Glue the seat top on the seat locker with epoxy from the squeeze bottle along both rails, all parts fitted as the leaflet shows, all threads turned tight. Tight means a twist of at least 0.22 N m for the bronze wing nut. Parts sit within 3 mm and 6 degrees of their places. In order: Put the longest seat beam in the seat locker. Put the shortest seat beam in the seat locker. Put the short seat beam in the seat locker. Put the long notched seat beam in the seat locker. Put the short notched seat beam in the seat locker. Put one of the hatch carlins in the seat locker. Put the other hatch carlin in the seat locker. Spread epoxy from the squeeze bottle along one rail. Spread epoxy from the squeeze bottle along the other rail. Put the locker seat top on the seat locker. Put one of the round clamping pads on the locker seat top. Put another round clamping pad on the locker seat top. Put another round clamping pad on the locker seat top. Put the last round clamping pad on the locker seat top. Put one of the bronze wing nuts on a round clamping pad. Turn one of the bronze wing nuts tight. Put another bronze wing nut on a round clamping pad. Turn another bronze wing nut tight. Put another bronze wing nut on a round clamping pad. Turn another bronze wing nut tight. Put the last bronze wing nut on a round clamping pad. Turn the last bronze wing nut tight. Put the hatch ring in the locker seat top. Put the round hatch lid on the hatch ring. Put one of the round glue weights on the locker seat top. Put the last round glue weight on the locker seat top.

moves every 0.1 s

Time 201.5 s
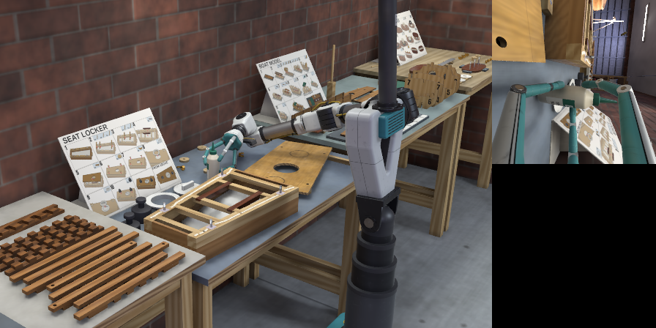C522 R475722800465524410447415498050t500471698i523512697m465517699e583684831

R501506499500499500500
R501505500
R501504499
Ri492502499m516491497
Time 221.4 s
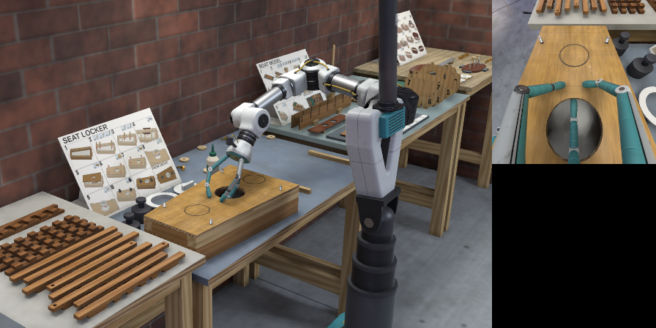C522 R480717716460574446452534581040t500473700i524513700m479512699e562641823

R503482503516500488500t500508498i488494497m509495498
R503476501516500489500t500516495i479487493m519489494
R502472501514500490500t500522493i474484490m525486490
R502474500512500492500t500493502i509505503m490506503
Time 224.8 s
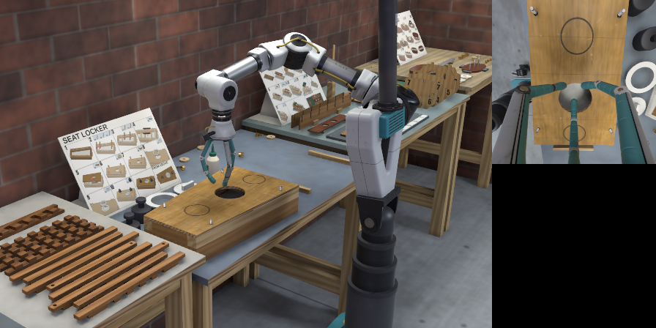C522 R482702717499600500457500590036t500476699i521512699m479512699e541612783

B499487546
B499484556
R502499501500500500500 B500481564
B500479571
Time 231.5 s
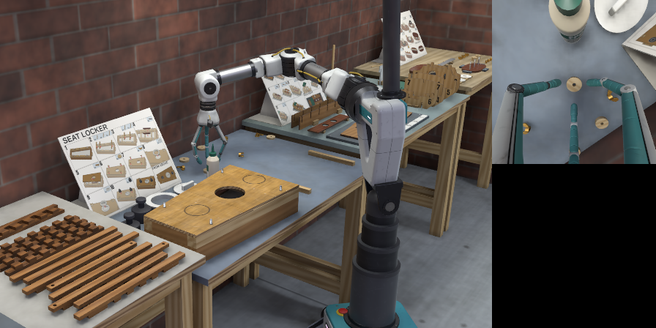C522 R466729831500600500407500536060t500463699i531518699m468518699e547640864

R501521499t500502500i499499500m501499500
R501521499t500505499i494496499m506496499
R501519499t500499501i502501501m498501501
R502516499
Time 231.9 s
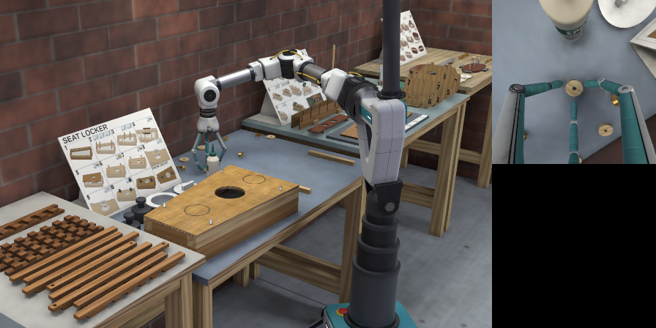C522 R466736831500600500407500537053t500466699i528516699m472516699e546642864

R502513499
Rt500499500m499501500
R501504499
hold
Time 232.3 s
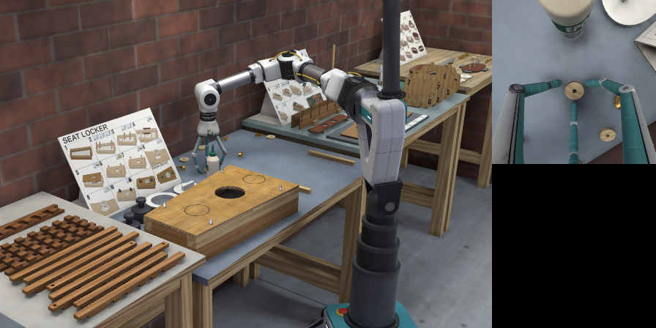C522 R466739831500600500407500537057t500465700i530517700m470517700e546643864

hold
R501499499i501501500
hold
Rt500505500i496498500m505497500
hold
Rt500505500
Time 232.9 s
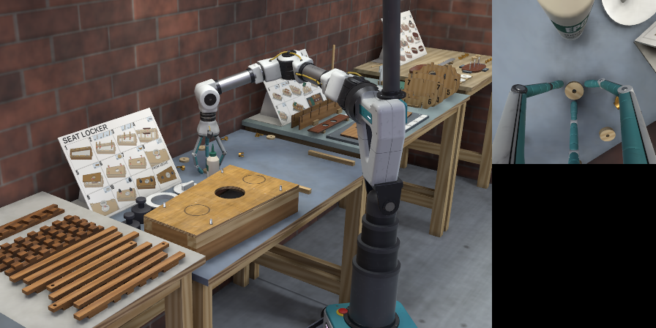C522 R466739830500600500407500537049t500469700i527515700m474515700e546643864

Rt500505500i496497500m505497500
Rt500505500i496497500m505497500
Rt500505500i496498500m505497500
Rt500505500i496498500m505497500
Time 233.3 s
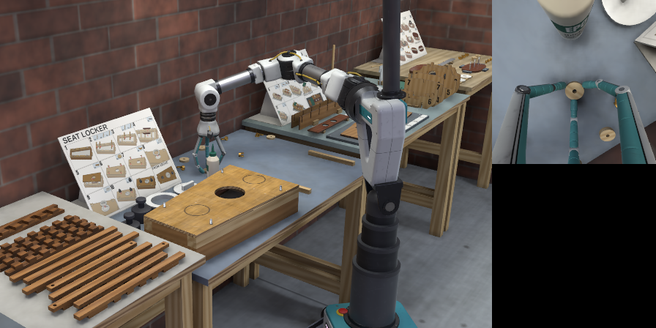C522 R466739830500600500407500537037t500476700i523513699m479512700e546643864

Rt500505500i496498500m505497500
Rt500501500i499500500m501500500
Rt500504498i494497498m506497498
Rt500506498i492495497m508495497
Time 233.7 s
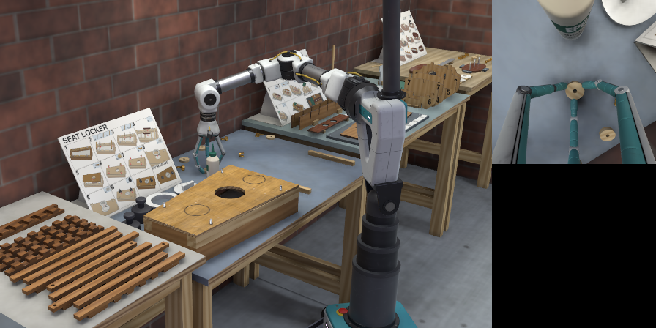C522 R466739830500600500407500537034t500478699i522513699m480512700e546643864

hold
Rt500505499m507496498
Ri493496498
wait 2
R501489499
R501479499
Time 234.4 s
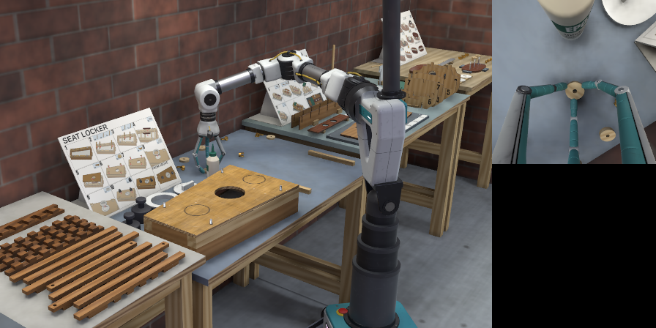C522 R466739831500600500407500537034t500478699i522512699m480511699e546643864

R501466499
R501457499
R501451499
R501448499
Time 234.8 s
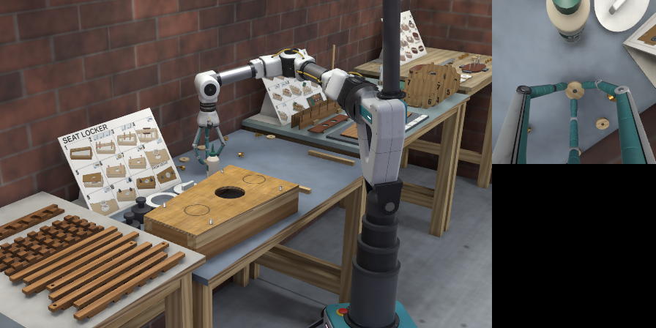C522 R466728830500600500407500537034t500478699i522512699m480511699e547641865

R502447499
R502447499
R502446498
R502445495e498485496
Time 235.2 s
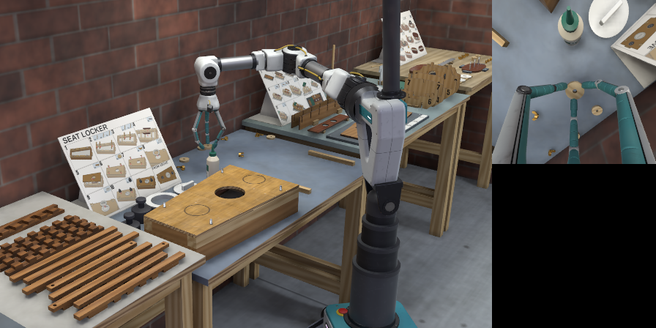C522 R466712830500600500407500537034t500478699i522512699m480511699e549638865

R502441482e494481493
R503441466e488476488
R504451443
R506465425m507498498
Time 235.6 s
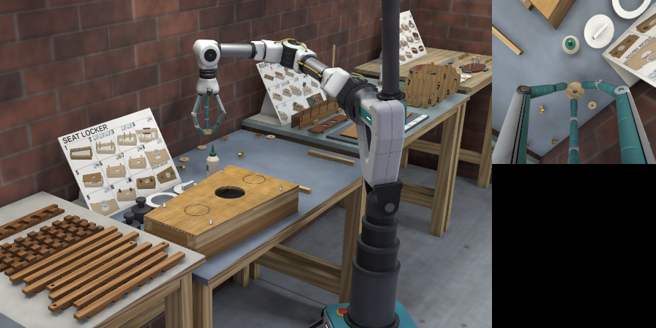C522 R466695823500600500407500537034t500478699i522512699m480511699e546631862

R507481412
R507490406e464480467
R508495404e462482463
R508497403e461481458
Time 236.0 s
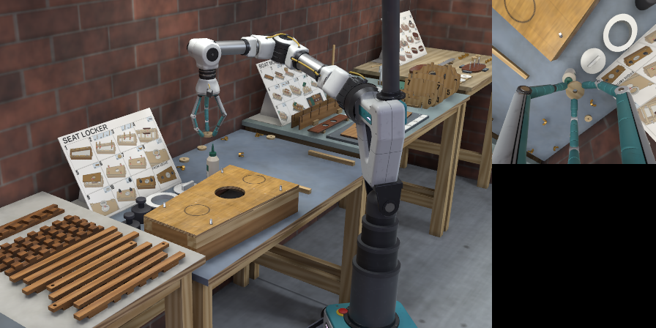C522 R468690796500600501407500537034t500478699i522512699m481512699e535624852

R508498403e461482454
R508499403e461483449
R508499403e461486444
R508499403e462488439
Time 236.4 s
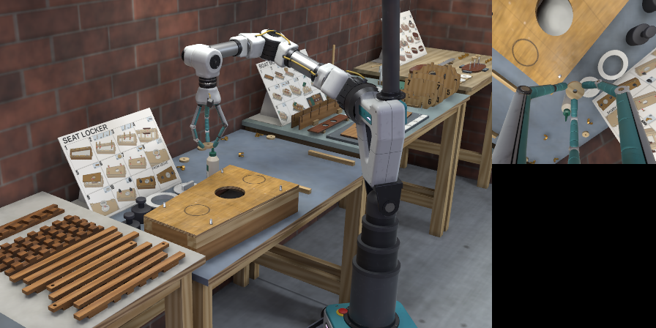C522 R470690766500600501407500537034t500478699i522512699m481512699e523618836

R508499403e465488435
R508500403
R508499403
R508499403
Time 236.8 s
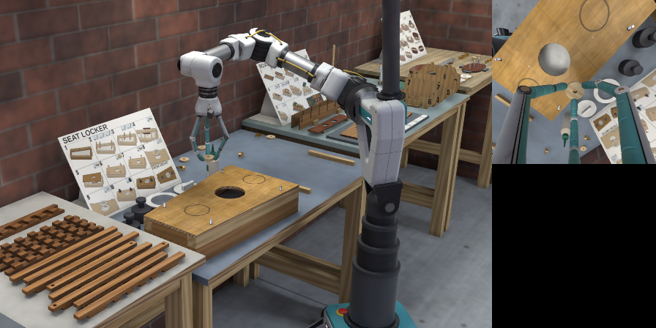C522 R472690737500600501407500537034t500478699i522512699m481512699e512614815

R508499403e479497420
R508500403t500504499m507496498e484499417
R508502403e489502415
R508506405e492510414
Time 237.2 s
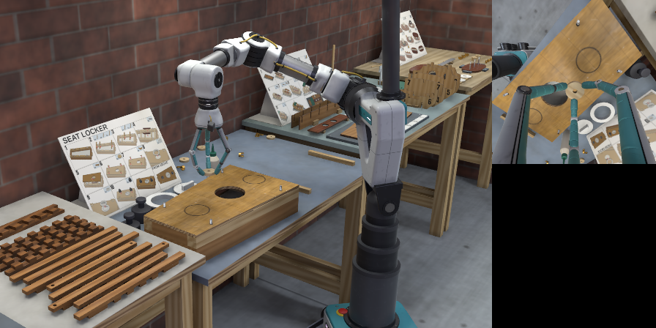C522 R474690707501600501407500537034t500478699i522512699m481511699e507613789

R507515411e496515419
R507525421
R506532442
R504532462
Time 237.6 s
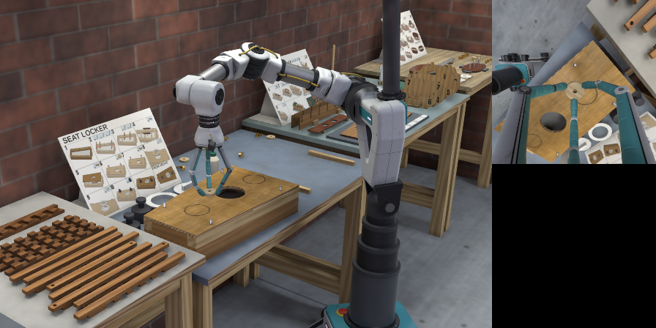C522 R476697682501600501407500537034t500478699i522512699m481511699e506618765

R502523481
hold
R502504497
hold
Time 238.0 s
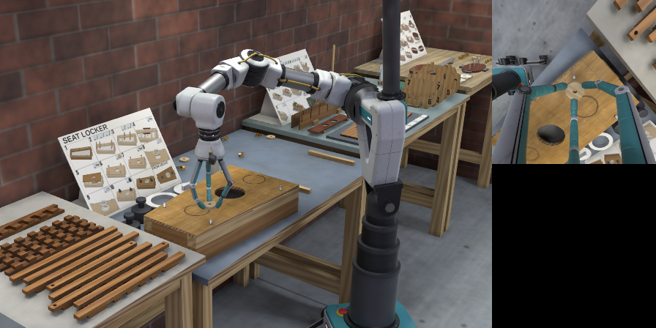C522 R476703677500600501407500537034t500478699i522512699m481511699e505622761

hold
hold
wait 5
R503504494
R504509489
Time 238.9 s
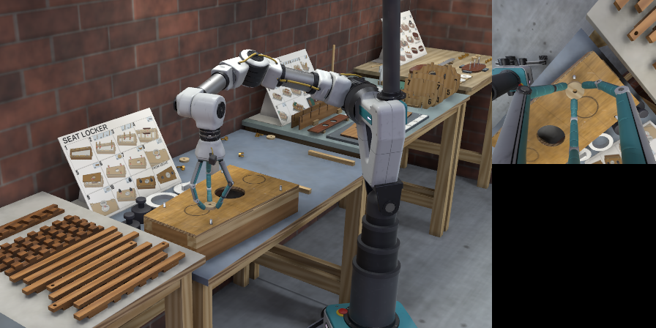C522 R476703677500600500407500537034t500478699i522512699m481511699e505622761

R505513486501500501500
R505513486
R504512490
R502510494500500501500
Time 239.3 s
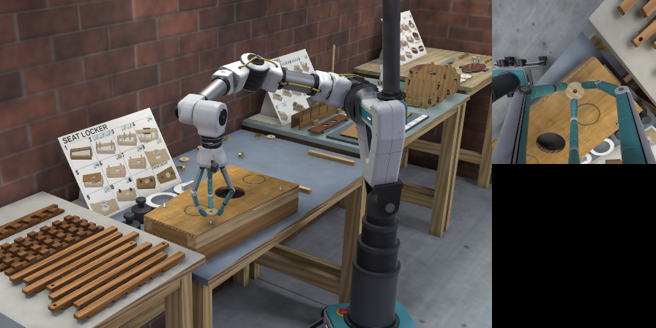C522 R477707673499600501407499537034t500478699i522512699m481511699e506624757

hold
R501504499
R502501499
hold
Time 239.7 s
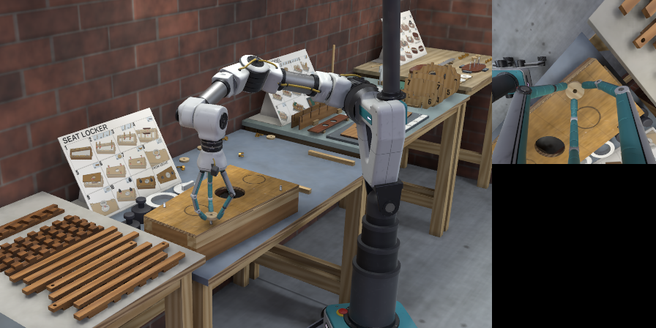C522 R477709672499600501407499537034t500478699i522512699m481511699e506625756

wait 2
R501501499
R501504500
R501506500
R501507500
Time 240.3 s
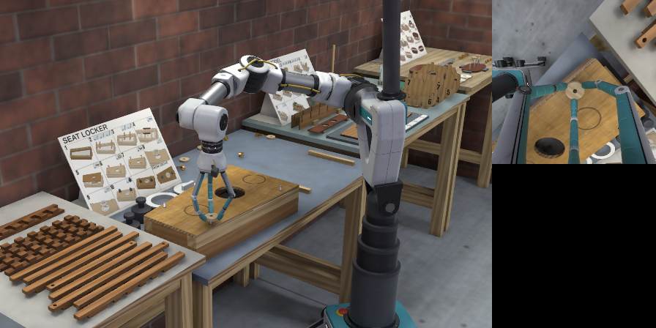C522 R477710672499600501407499537034t500478699i522512699m481511699e505626756

R501507500
R501507500
R501507500
R501507500500500501500
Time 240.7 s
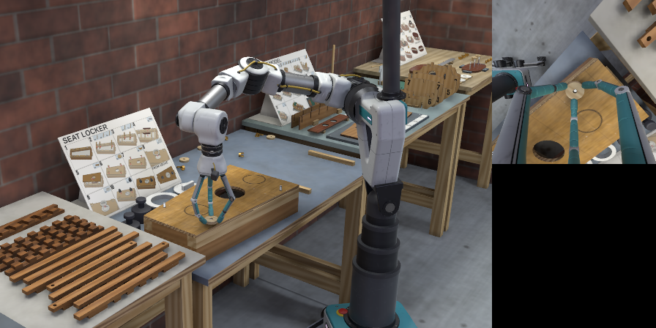C522 R477713673499600501407499537034t500478699i522512699m481511699e505627756

R501507500
hold
hold
hold
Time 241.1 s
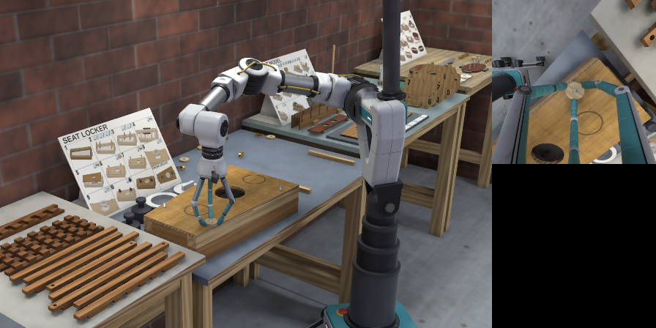C522 R477714673498600501407498537034t500478699i522512699m481511699e505628757

Rt500503500i494498499m505498499
Rt500501500i498499500m502499500
Rt500499500i501500500m499500500
Ri501501500m499501500
Rt500498500i502501500m498501500
Rt500498500i502502500m497502500
R501500499t500494500i505503500m493504500
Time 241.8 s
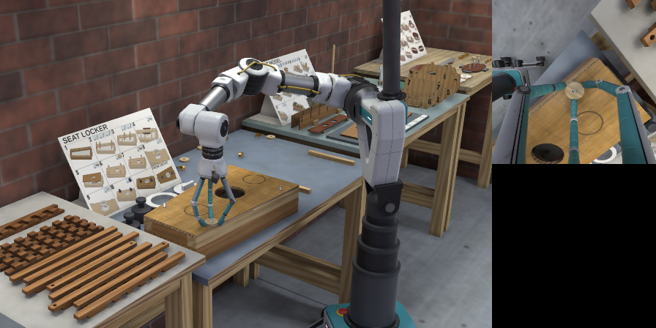C522 R477714673498600501407498537038t500475699i524513699m479512699e505628757

Rt500494500i507504500m492505500
Ri507504501m493504501
Ri505503501m495503501
Ri503503501
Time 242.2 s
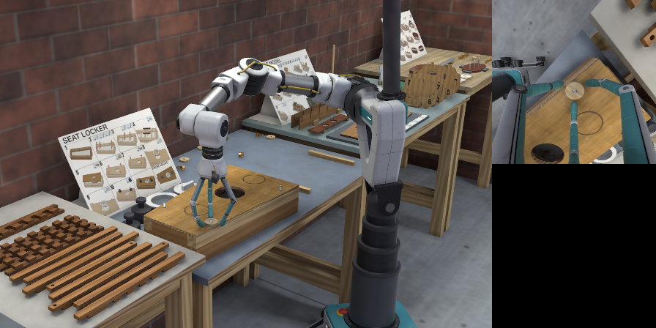C522 R477714673498600501407498537053t500469699i530517699m471517699e505628757

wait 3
R501498499
R501490499m499500500
R502480502t500496500i504503500m496502500
R505472518i502501500m499501500
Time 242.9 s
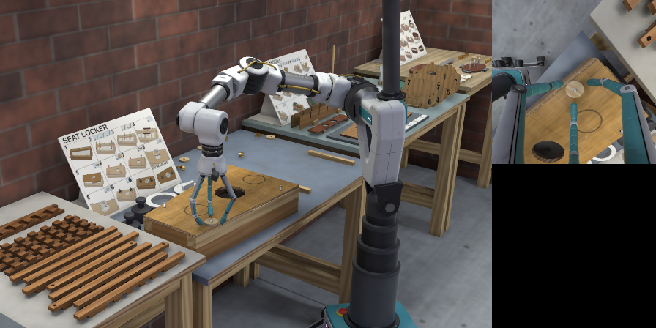C522 R477712673498600501407498537059t500467699i533520700m469518700e505627757

R509469538500501500500t500496500i500499500m499501500e499475541
R513476563500502500500t500495500i501500500m497502500
R516484580500503500500t500496500i501500500m498501500
R519492590500504499500t500493500i505503500m494503500
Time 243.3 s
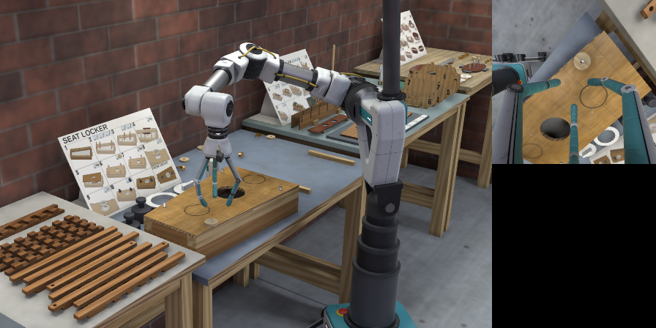C522 R480705691497600500408498539065t500461699i534519700m467519700e504619773

R520497594501504499500t500498500i502501500m498501500e508488591
R520498595501504499500t500494500i506503500m494503500
R520499595501504499500t500498500i502501500m498501500
R520499594501504499500t500493500i506504500m493504500
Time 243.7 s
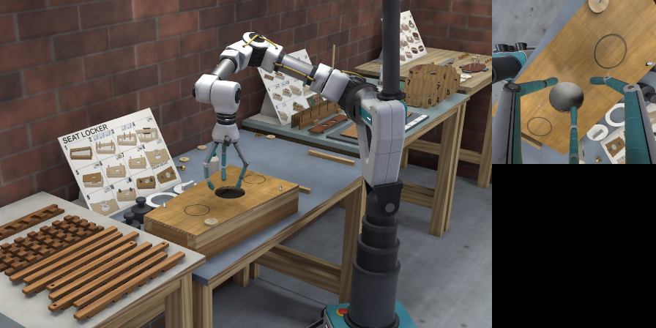C522 R485704721498600500410498543076t500456699i538522700m462522700e508615802

R520500595501504499500t500498500i502501500m498501500e533505591
R520499595501504499500t500493500i506504500m494504500e540507588
R521499595t500498500i502501500m498501500e547512587
R521499594501503499500t500493500i506504500m494504500e553518585
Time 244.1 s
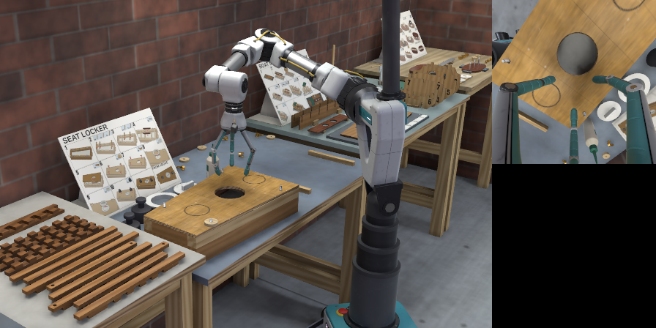C522 R491704750498600500411498546088t500449699i543525700m456525700e519617830

R521499594501504499500t500498500i502501500m498501500e558525580
R520499594501504499500t500493500i507504500m494504500e565529577
R520499594501504499500t500498500i503501500m498501500
R520499594501504499500t500493500i506504500m493504500
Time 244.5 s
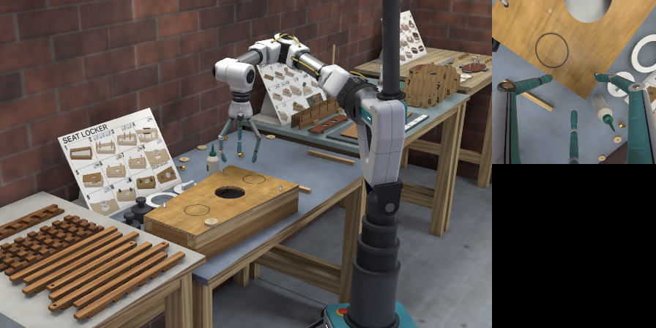C522 R497704780498600500413499550100t500443700i549528700m451528700e538625855

R520500594501504499500t500497500i502501500m497501500
R520499594501504499500t500493500i506504500m493504500
R520499595t500497500i503501500m498501500
R520499595501504500500t500493500i507504500m494504500
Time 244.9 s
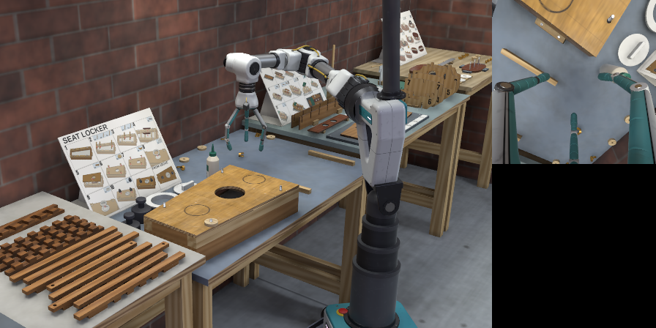C522 R502704809499600500415499553113t500437700i555531700m445531700e561640871

R520499595501504500500t500497500i503501500m497502500e571555520
R520499595501504499500t500493500i506504500m493504500e564553513
R520499595501504499500t500497500i503502500m497502500e557546507
R520499595501504499500t500492500i507504500m494504500e551533503
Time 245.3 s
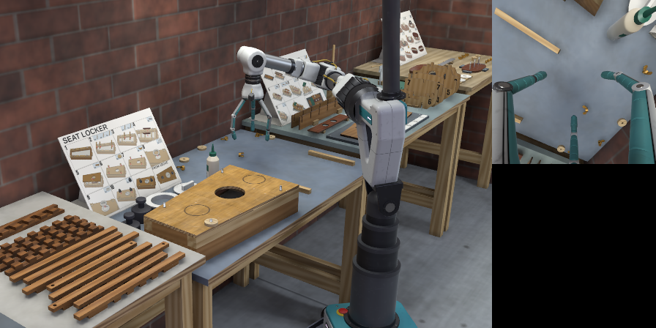C522 R508704838499600499417500556127t500430700i561535700m439535700e582657877

R520499595502504499500t500497500i503502500m497501500e548516502
R521499596502504499500t500492500i507504500m493504500e546499502
R520499597502504500500t500496500i503502500m497502500e542486502
R520502597502504500500t500492500i507504500m493504500
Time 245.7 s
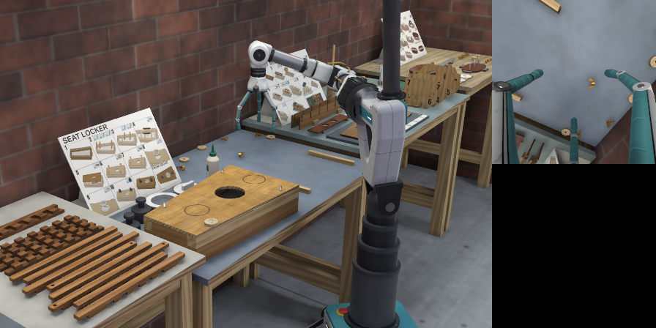C522 R513705868500600499420501560143t500422700i567539700m433539700e597660877

R519507595502504500500t500496500i503502500m497502500
R518519591502504500500t500492499i507504499m493504499
R517533585502504500500t500489499i510505499m490506499e513485499
R515548574501504500500t500487500i512507500m488507500
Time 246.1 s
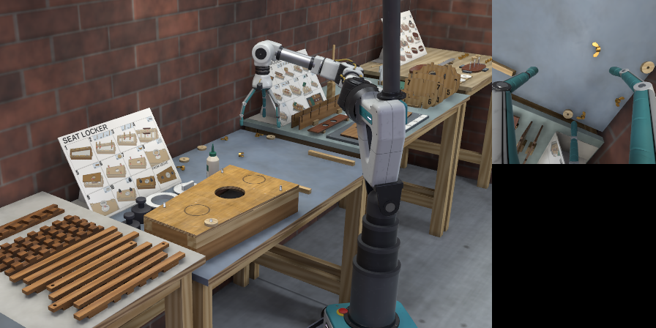C522 R518712895500600499422501563168t500409699i578545699m422545699e604657877

R513558562502504500500
R510557547i503502500
R508550535502502501500
R506533521
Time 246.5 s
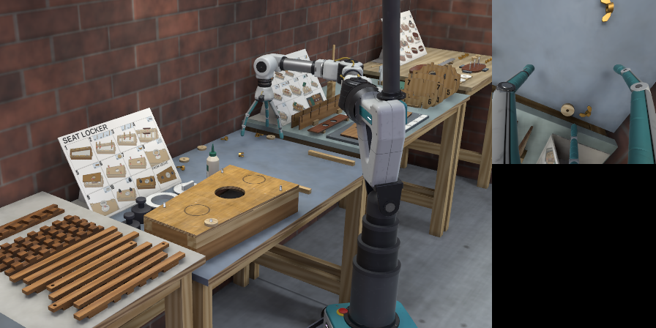C522 R521729910501600500424501565175t500404700i583548700m417548700e605654877

R504517510501501501500
hold
R501500500
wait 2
R500502498e494504501
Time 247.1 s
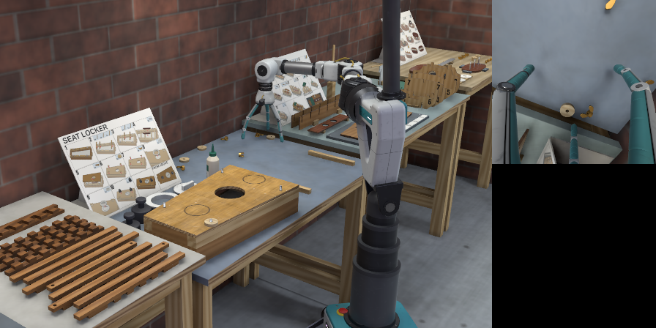C522 R522732913500600500425500566175t500404700i584548700m417548700e605654877

R499506498e493505501
R499512498
R500516498
R503516496
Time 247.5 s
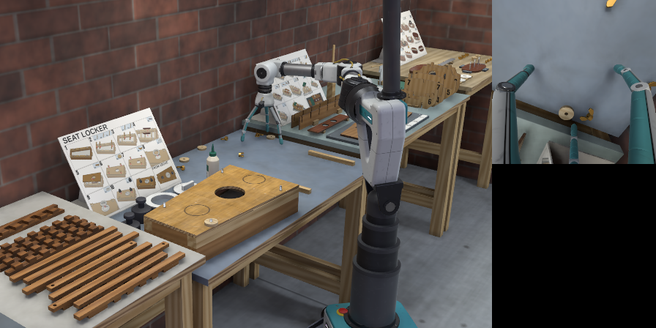C522 R521735912500600500425500566175t500404700i584548700m417548700e605655877

R507513494
R510507491
R513503489
R514500486
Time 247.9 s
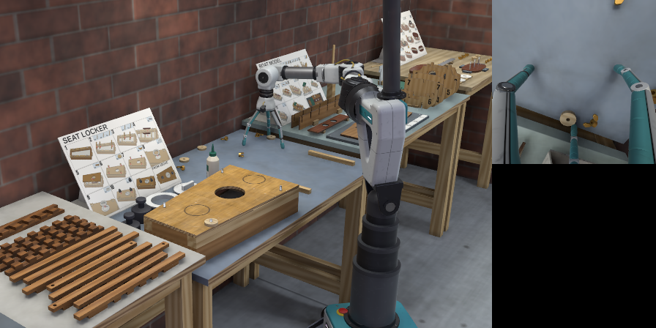C522 R523739910500600500425500566175t500404700i584548700m417548700e607655877

R513499485
R512498484
R511498483
R508498482e509505498
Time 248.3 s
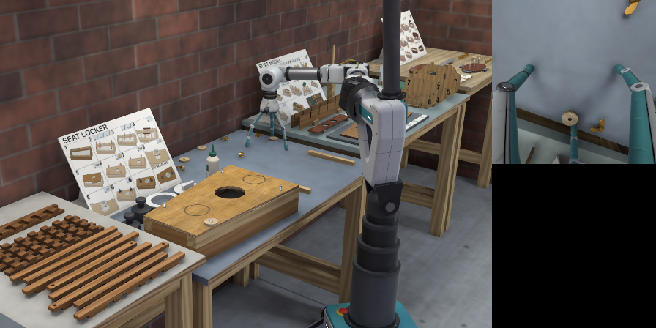C522 R527739906500600501425499566175t500404700i584548700m417548700e612655876

R506498482
R504497482
R503494483
R502486488
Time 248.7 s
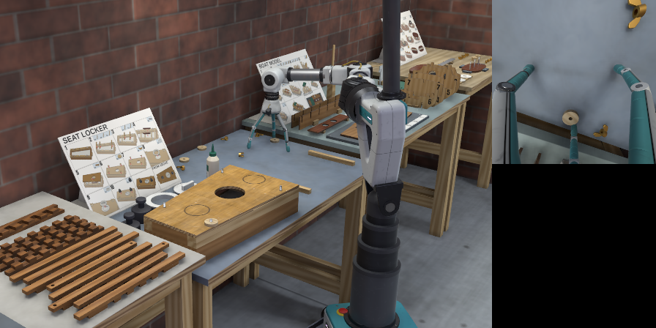C522 R528738901500600501425499566175t500404700i584548700m417548700e615656876

R501478493
R501475498
R501476500
R501483500
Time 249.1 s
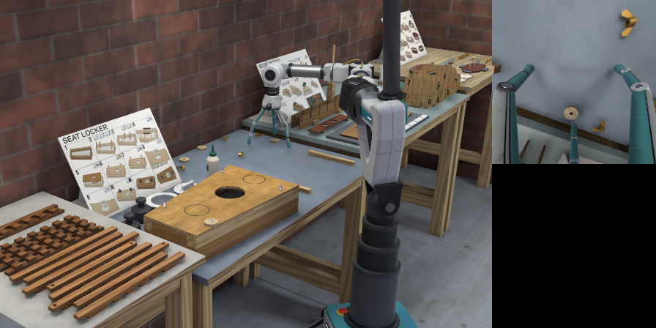C522 R528732900500600500425499566175t500404700i584548700m417548700e616655876

hold
hold
hold
hold
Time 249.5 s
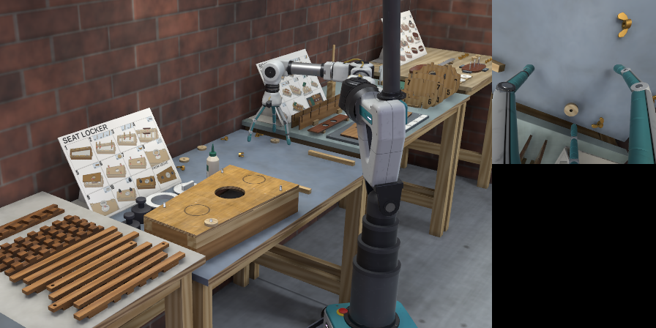C522 R528730900500600500425500566175t500404700i584548700m417548700e616655876

R501490499
R501482500500502500500t500503500i497498500m502498500e496500501
R503475505500514500500t500508500i493496500m507496500e496500501
R505474511500528500500t500504501i495497502m505497502e496500501
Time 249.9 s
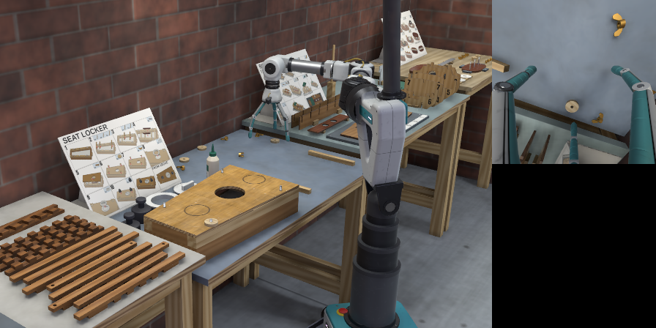C522 R529725901500600500429500570168t500410700i578545700m422545700e615655876

R507481517500541500500t500517504i479488505m522488505e495502501
R507489520500549500500t500503499i497498499m502499499
R508496522500554500500t500505498i497498497m502499497
R508498523500556500500t500504497i499499496m500500496e495502501
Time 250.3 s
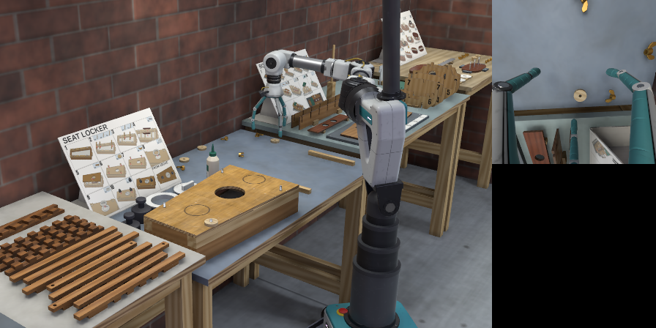C522 R530722907500600500472500596150t500418700i570540700m429541700e615655876

R509499524500557500500t500511500i492496499m507496499
R509500524500556500500t500512500i490494500m509494500
R509503523500554500500t500512500i489494500m510494500
R508506520500549500500t500512500i489494500m510494500e494504501
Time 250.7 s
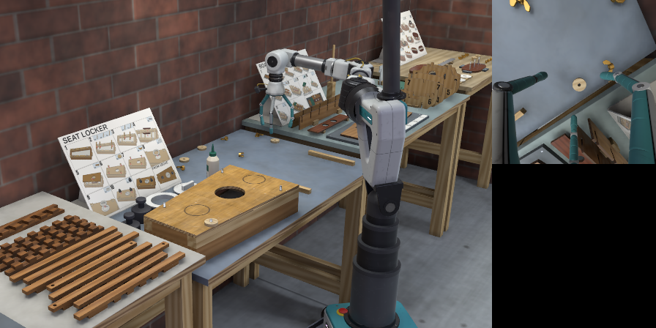C522 R533723914500600499531501595119t500434699i556533699m442533700e614655876

R506512515501537500500t500512500i489494500m510494500e495504501
R504516509501523500500t500512500i489494500m510494500e495505501
R503514504t500512500i490494500m510494500e496502501
Rt500512500i490494500m510494500e496502501
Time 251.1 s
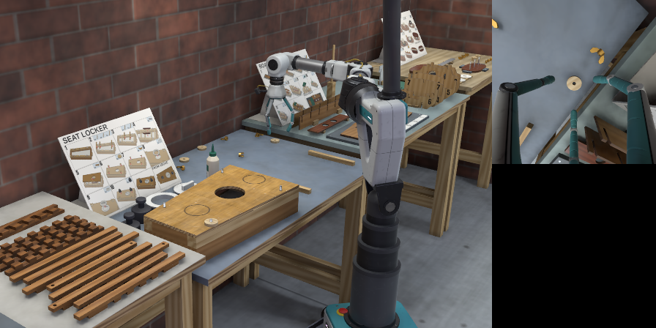C522 R534728918500600500554500584088t500450700i543525699m455526700e614656876

R501502499t500512500i490494500m510494500
Rt500510500i491495500m510494500
Rt500505500i496497500m504498500
Rt500503500i498498500m505498500
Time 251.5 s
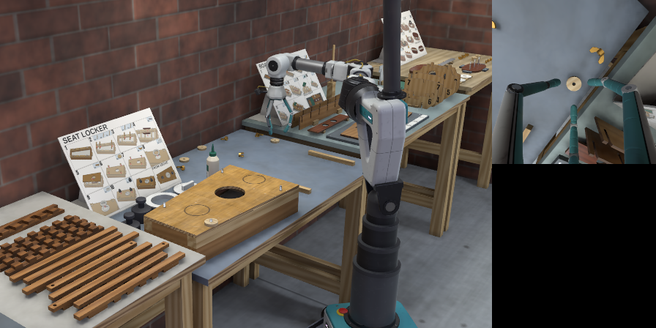C522 R534728918500600500555500584066t500462700i534519699m464520700e614656876

Rt500508498i491495498m510495498
Rt500513497i484491496m517490496
Rt500499500i499500500m501499500
R500498498t500493502i508504502m493504502
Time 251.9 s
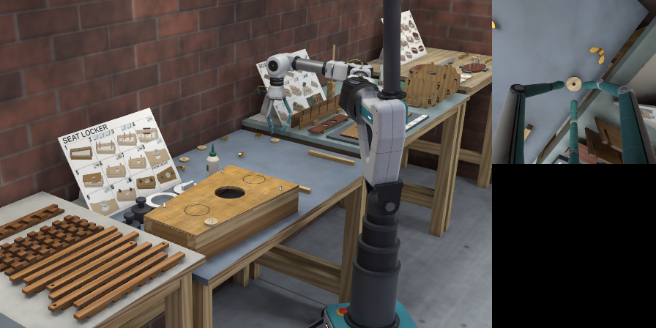C522 R534728918500600500555500584049t500467698i526515698m474515698e614656876

Rt500492502
Ri504502501
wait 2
R501503499
R501508499t500501500i499500500m501500500
